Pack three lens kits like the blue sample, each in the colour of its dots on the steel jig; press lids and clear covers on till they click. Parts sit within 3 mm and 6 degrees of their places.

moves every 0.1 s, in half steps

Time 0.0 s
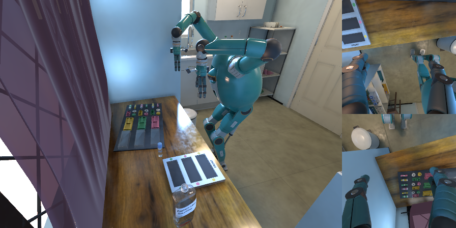C532 R508589568500600500505500400126t500425646i512574647m488574647e545511630 L537598471500600501494499600126t500575645i512426647m488426647e608539444

hold
B501501501
B503504505
B506508511
B509512516
B511517521
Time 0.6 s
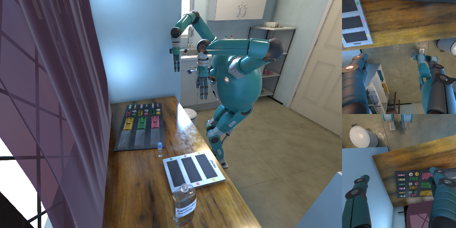C532 R506589562500600500508500400126t500425646i512574647m488574647e542511624 L538598466500600501491499600126t500575645i512426647m488426647e609539441

B513520526
B516523530
B518527534
B520530537
B522532541
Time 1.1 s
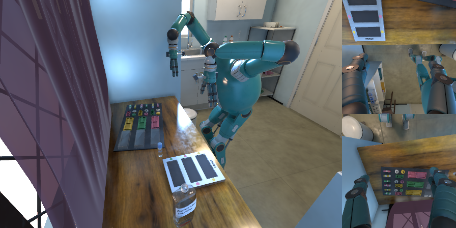C532 R500589534500600500520500402126t500425646i512574647m488574647e529511600 L544598443500600501479499598126t500575645i512426647m488426647e618539426

B523534544
B524536546
B525538547
B525539549
B525539550
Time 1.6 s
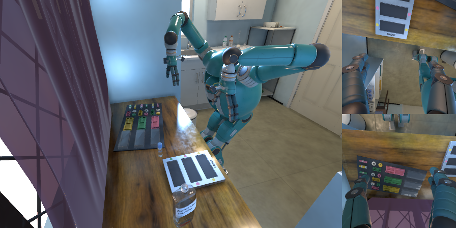C532 R498589492500600501537500407126t500425646i512574647m488574647e514511563 L557598410500600501462499593126t500575645i512426647m488426647e633539407

B526539549
B526538548
B525537548
B524536546
B523535544
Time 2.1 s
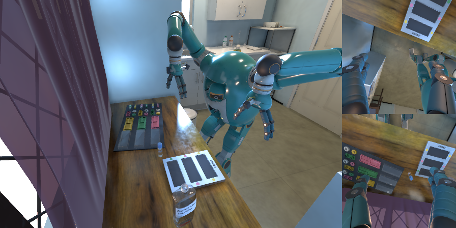C532 R504589449500600501553500415126t500425646i512574647m488574647e507511522 L577598380500600501446499584126t500575645i512426647m488426647e652539391

B521532541
B519530538
B518527534
B516523530
B514520526
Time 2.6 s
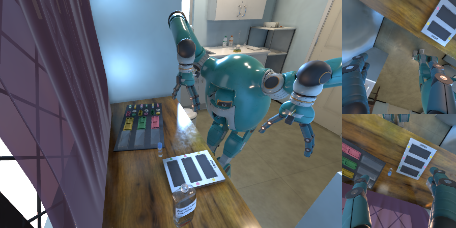C532 R514589418500600501565501424126t500425646i512574647m488574647e506511490 L596598359499600501435499576126t500575645i512426647m488426647e668539381

B512516521
B509512516
B506508511
B503505506
hold
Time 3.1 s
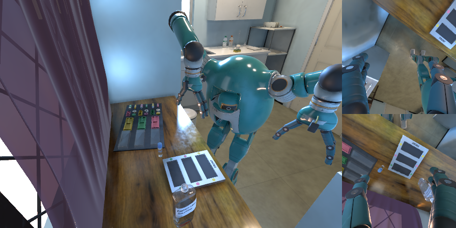C532 R519589406500600501569501428126t500425646i512574647m488574647e507511477 L604598352500600501431499572126t500575645i512426647m488426647e675539377

hold
hold
hold
hold
hold
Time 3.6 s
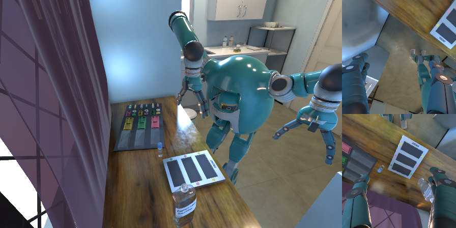C532 R519589406500600500569500428126t500425646i512574647m488574647e507511478 L604598352500600501431499572126t500575645i512426647m488426647e675539377

hold
hold
E492500
E471502
E439503
E406505
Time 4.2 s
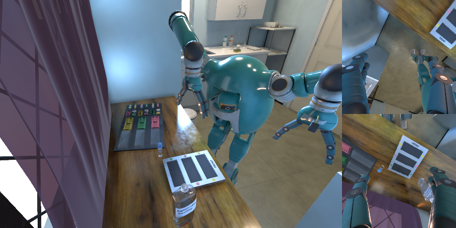C532 R519589406500600500569500428126t500425646i512574647m488574647e507511478 L604598352500600501431499572126t500575645i512426647m488426647e675539377

E380506
E367507
E367507
E382506
E410505
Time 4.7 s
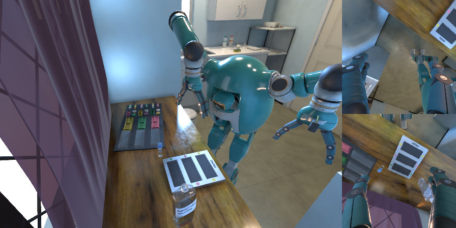C532 R519589406500600500569500428126t500425646i512574647m488574647e507511478 L604598352500600501431499572126t500575645i512426647m488426647e675539377

E446503
hold
hold
hold
hold
hold
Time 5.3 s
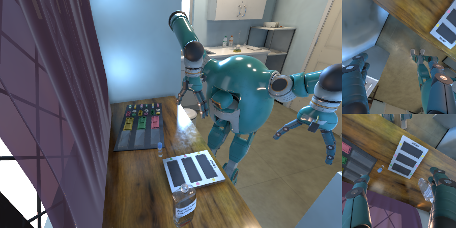C532 R519589406500600500569500428126t500425646i512574647m488574647e507511478 L604598352500600501431499572126t500575645i512426647m488426647e675539377

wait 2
R499500502
R495498507
R488498512501502498500e481504513
R481496518500504496500e470508519
R473496525501504494500e464510528
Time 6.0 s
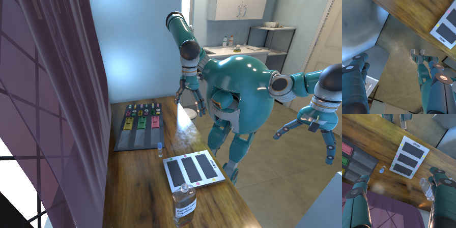C532 R516588409502600500567499426126t500425646i512574647m488574647e503511480 L604598352500600501431499572126t500575645i512426647m488426647e675539377

R468496532501504494500e459514534
R463496538501504494500e453518542
R458494545501506492500e449520550
R453496551501508494500e446526557
R448500558501508494500e447530566
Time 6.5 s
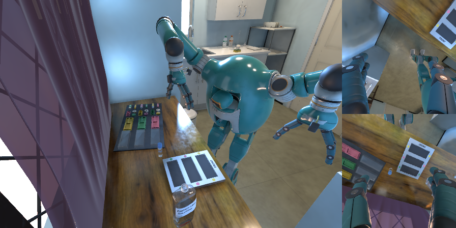C532 R504587422508600500563495422126t500425646i512574647m488574647e490516493 L604598352500600501431499572126t500575645i512426647m488426647e675539377

R446502563499510493500e448536573
R443500569498512495500e451538581
R440504576499512497500e456544585
R438506580498514499500e465546589
R440512585500516500500e472550593
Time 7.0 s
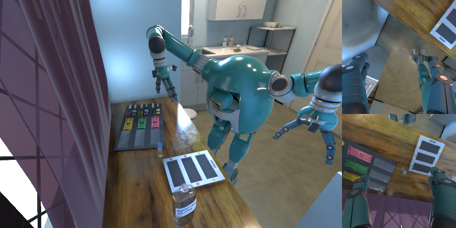C532 R488588442512599497553491415126t500425646i512574647m488574647e478528517 L604598352500600501431499572126t500575645i512426647m488426647e675539377

R443510589499518502500e482550595
R447512590499518502500e491550594
R451514592500520504500e500550594
R454516593501520507500e510546592
R461516592501520507500e518542587
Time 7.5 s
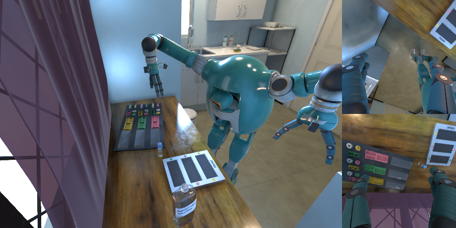C532 R475592465507600494538492408126t500425646i512574647m488574647e476542543 L604598352499600501431499572126t500575645i512426647m488426647e675539378

R467514590501522507500e525538581
R473514586503522508500e529536574
R479512582505520509500e531532564
R482512575506518507500
R486510566504516506500
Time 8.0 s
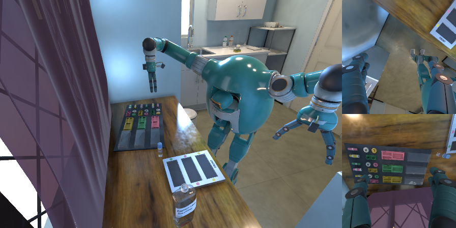C532 R467596491499600496518497402126t500425646i512574647m488574647e485551563 L604598352500600501431499572126t500575645i512426647m488426647e675539377

R492506558504514506500
R495506546504512506500
R497504536505510504500
R498502523503508503500
R499502513
